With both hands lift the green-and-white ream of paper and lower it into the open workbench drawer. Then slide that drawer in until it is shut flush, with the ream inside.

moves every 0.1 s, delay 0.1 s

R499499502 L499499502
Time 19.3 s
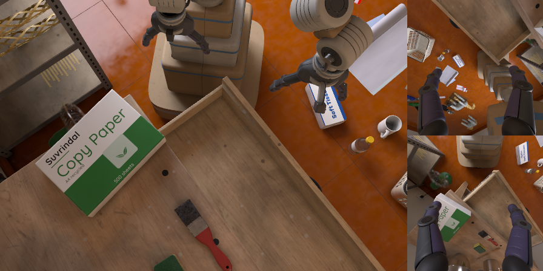C576 R483728365500600500599500485126t500426646i500574647e439650400 L556711330500600500401500515126t500575646i500426647e573647383

Lt500502499i500498499
Lt500510494i500490495
Lt500519488i500480489
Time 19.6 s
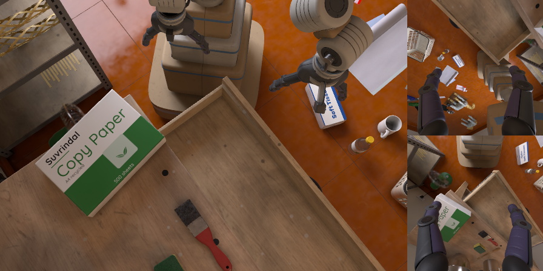C576 R483728365500600500599500485126t500426646i500574647e439650400 L556711329500600500401500515126t500575646i500425646e572647383

Lt500523483i500475484
Lt500519485i500480486
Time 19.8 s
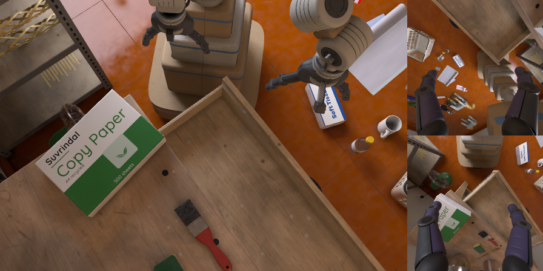C576 R483728365500600500599500485126t500426646i500574647e439650400 L556711329500600500401500515126t500588638i500414640e572647383

hold
Lt500504496
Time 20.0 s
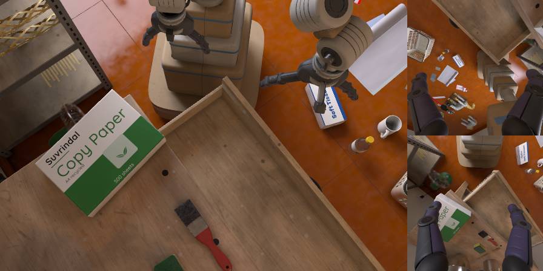C576 R483728365500600500599500485126t500426646i500574647e439650400 L556711330500600500401500515126t500598630i500403633e572647383

hold
hold
R496499502499498500500 L498502502500498501500
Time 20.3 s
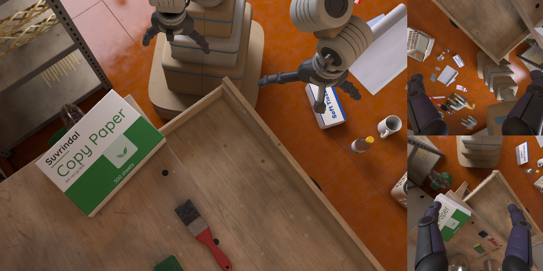C576 R483728365500600500599500485126t500426646i500574647e439650400 L556711330500600500401500515126t500602626i500398629e572647383

R492499504498495501500 L496506501501495503500
R484498507497490502500 L491513499503489506500e508509492
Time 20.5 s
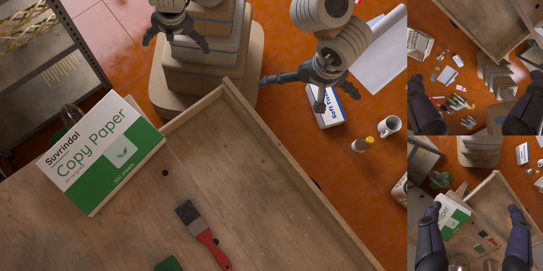C576 R483728365500600500599500486126t500426646i500574647e438650400 L556711329500600500401500515126t500602626i500398629e573647383

R473498509496483503500 L484522498504481510500e518514488
R463499511495477504500 L478527498506475513500e526520485
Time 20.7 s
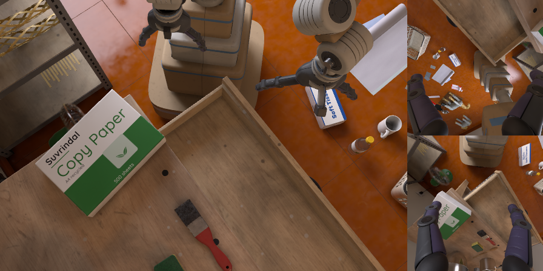C576 R480728366498600497600501493126t500426646i500574647e436649401 L554714329495600502400495506126t500602626i500398629e575649381

R457499511493474505500 L475528499507471515500e530525483
R455500510493473506500 L473526501509468515500
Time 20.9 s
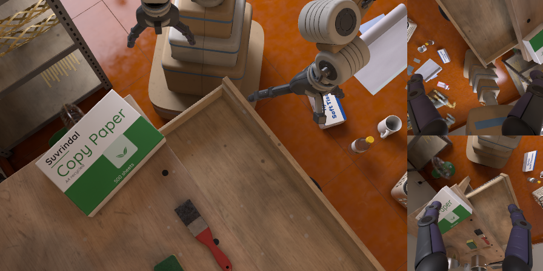C576 R472728368497600493599504510126t500426646i500574647e428647404 L549721328485599505402486488126t500602626i500398629e581652378

R455500508493472507500 L473521502511467514500
R458500505493473507500 L474516503512467513500
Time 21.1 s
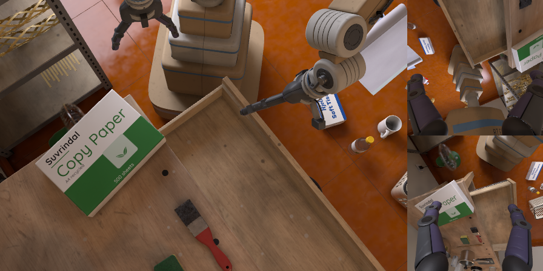C576 R462728370495599486595509530126t500426646i500574647e420645408 L543727328474596507409478464126t500602626i500398629e587659375

R458501502494473508500 L474513504513467512500
R461501497494473509500 L474508505514468512500
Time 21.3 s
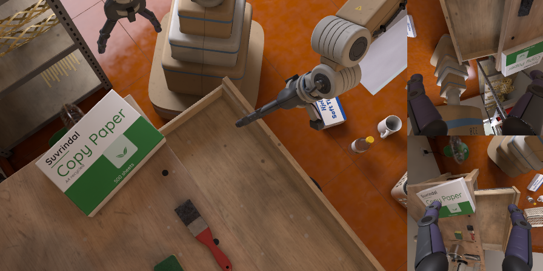C576 R453728371493598479586516548126t500426646i500574647e412644412 L537731328463593508424474441126t500602626i500398629e593665372

R462501493494473509500e474503515 L474504505515468512500
R464500489494474509500 L475501505516468512500
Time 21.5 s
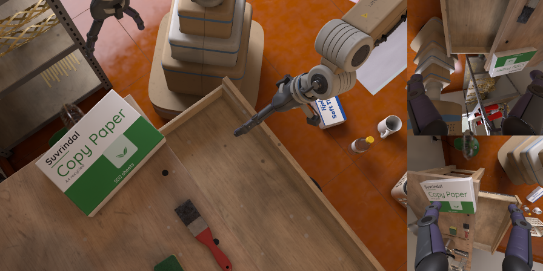C576 R444729370492596474573524564126t500426646i500574647e405645415 L531733329454588507442476422126t500602626i500398629e597672370

R466500485495475510500 L477500504517468511500
R468499480496476511500 L478498504517469510500
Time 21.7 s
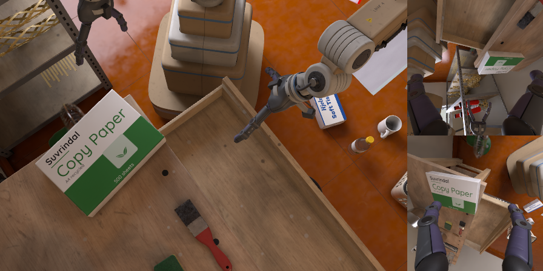C576 R436729367492594468558531576126t500426646i500574647e399646419 L526733330445583505464482408126t500602626i500398629e601678369

R470499476496476512500 L478496504518469510500
R472498472496476513500 L478495505519469511500
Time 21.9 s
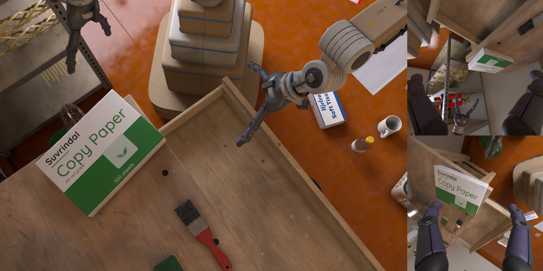C576 R431729364491593465545535582126t500426646i500574647e395648420 L522733330440580503482490402126t500602626i500398629e603683369

R474497468497477513500 L479493505519470511500
R475496464498478513500 L481491504519471511500
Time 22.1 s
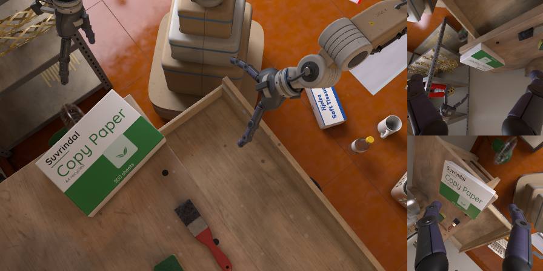C576 R425729358490591461526541588126t500426646i500574647e392650420 L517732331434575498506503400126t500602626i500398629e605687369

R476495461498479513500 L482491504519471512500
R479495458498479513500 L483491504519471512500
